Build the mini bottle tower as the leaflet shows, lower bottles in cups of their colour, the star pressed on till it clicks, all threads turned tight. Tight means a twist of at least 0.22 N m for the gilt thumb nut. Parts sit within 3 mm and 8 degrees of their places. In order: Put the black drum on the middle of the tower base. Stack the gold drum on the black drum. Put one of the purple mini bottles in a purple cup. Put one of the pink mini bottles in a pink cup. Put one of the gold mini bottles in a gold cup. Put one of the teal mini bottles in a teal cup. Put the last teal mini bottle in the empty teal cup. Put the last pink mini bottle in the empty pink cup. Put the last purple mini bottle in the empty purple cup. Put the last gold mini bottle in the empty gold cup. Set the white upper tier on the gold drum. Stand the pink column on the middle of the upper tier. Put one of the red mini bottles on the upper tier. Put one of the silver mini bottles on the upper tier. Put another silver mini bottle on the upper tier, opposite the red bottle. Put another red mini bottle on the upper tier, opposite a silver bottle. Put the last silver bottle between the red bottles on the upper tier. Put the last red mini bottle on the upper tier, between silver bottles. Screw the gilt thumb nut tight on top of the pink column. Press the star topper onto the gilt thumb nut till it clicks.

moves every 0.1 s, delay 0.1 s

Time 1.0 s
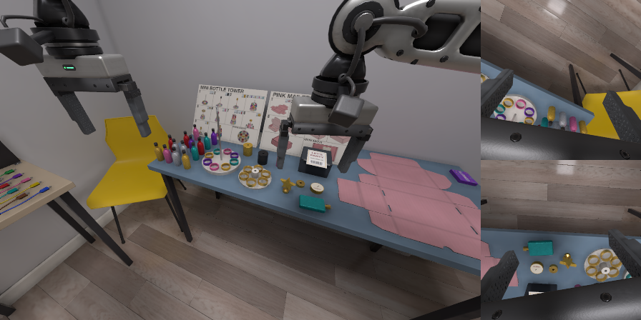C536 R534554318500600500401500512110e597509284 L438539329500600500401500512110e394488272 E506536

hold
E497510
E489532
E481556
E478565
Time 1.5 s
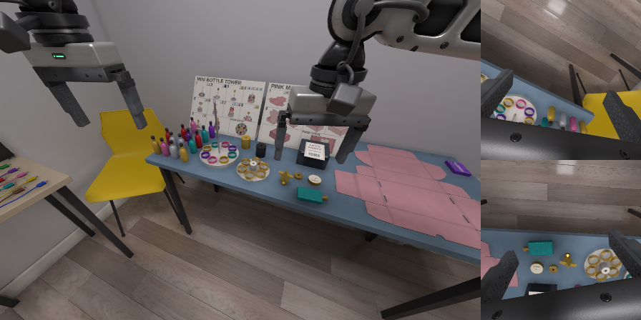C540 R532553319500600500400500509110e596508286 L436538328500600500400500509110e393487270 E504540

E482552
hold
hold
hold
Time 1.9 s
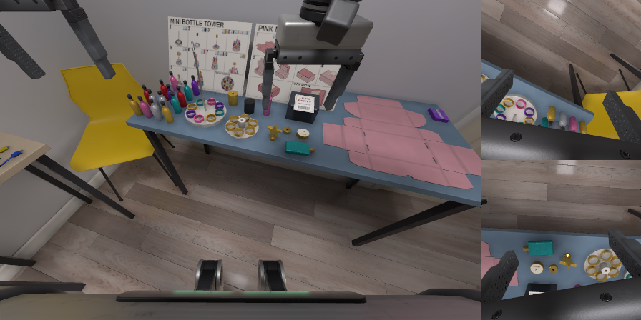C552 R526549323500600500400500502110e592505295 L429535325500600500400500502110e391484264 E500552

hold
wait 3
R500497500e500497500 L500497500e500497500
R500489500e500489500 L500489500e500489500
R500481500e500481500 L500481500e500481500
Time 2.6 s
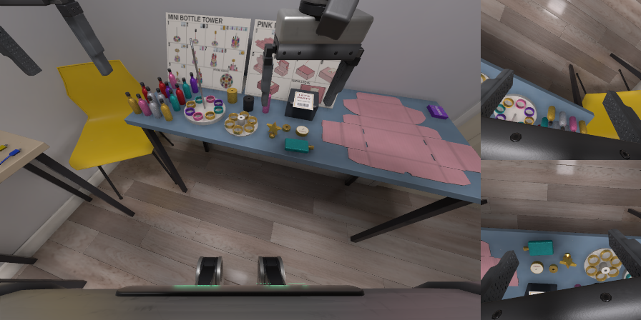C552 R525549323500600500400500502110e591505296 L429535325500600500400500502110e391483264 E500553

R500477500e500478500 L500477500e500478500
R500479500e500479500 L500479500e500479500
R500484500e500482500 L500484500e500482500
R500492500 L500492500e500490500
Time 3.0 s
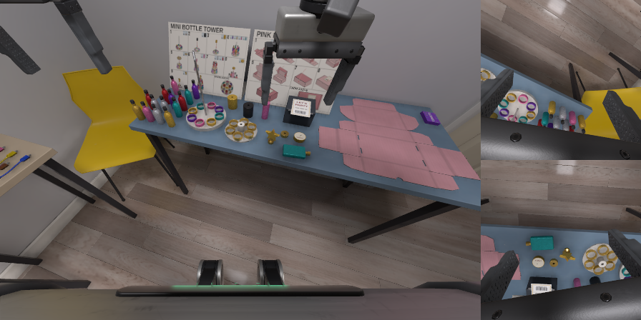C552 R525549323500600500400500502110e591505296 L429535325500600500400500502110e391483264 E500553

hold
hold
hold
hold
B500500502
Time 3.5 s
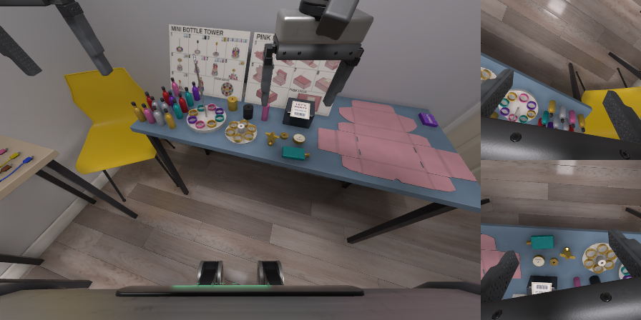C552 R525549323500600500400500502110e591505296 L429535325500600500400500502110e391483264 E500553

B500500510
B500500522
R499500500 B500500534
L499500499 B500500545
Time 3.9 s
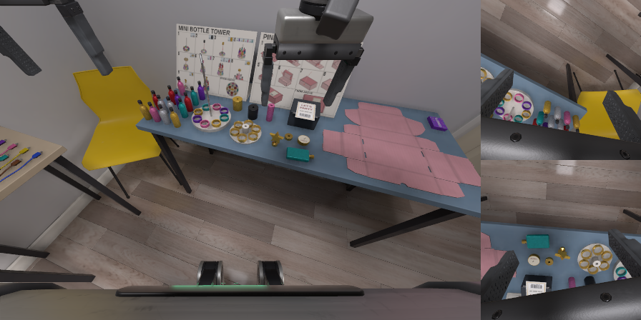C552 R525549323500600500400500502110e591505296 L429535325500600500400500502110e391483264 E500553

R499500500 B500500555
B500500563
L499500500 B500500570
B500500575
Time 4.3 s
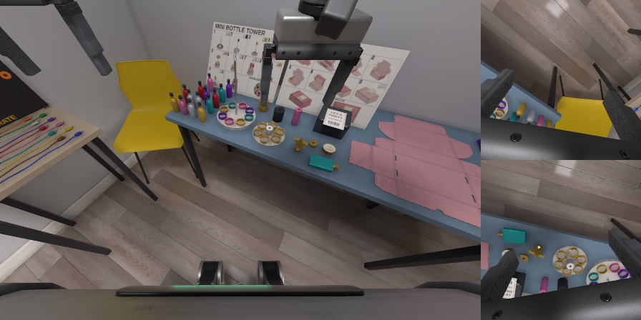C552 R525549323500600500400500502110e593505293 L429535325500600500400500502110e392483266 E500553

R499500500 B500500577
B500500578
B500500577
B500500574
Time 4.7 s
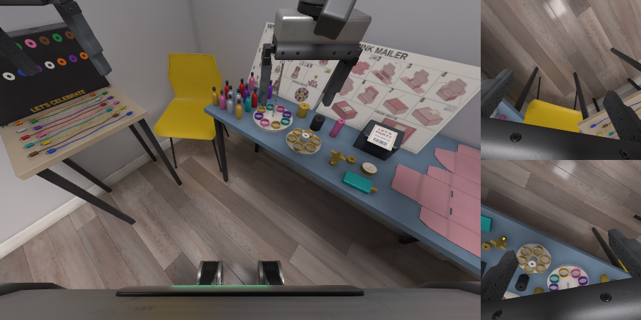C552 R525549323500600500400500502110e591505296 L428535325500600500400500502110e390484264 E500553

B500500568
B500500561
R501500500 B500500553
B500500543
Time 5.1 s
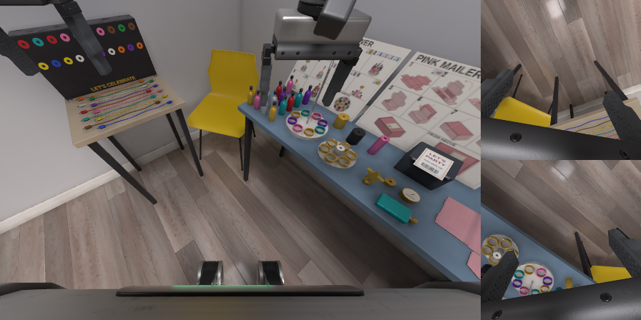C552 R525549323500600500400500502110e592505294 L429535325500600500400500502110e391484266 E500553

B500500532
R501500500 L501500500 B500500520
B501500509
R501500499 L502500501 B505500501
